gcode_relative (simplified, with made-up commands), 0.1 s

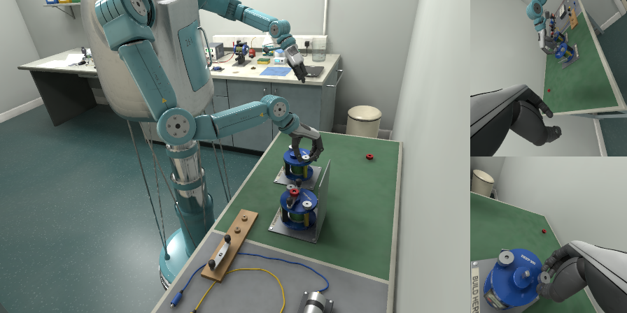R 480 -137 101, 1 -1 -100, 94 33 1, 20, tips 15 28 124, 24 64 125, 6 62 125. L 459 298 211, 31 14 -94, -42 91 0, 11, tips 16 -28 124, 16 -65 125, 6 -43 74. Base. Camera 459 -999 656, -20 82 -53, 98 18 -9

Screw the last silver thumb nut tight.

T1 G91 G1 X-0.4 Y0.1 Z0.0 A0.1 B0.1 C11.0 S23.7
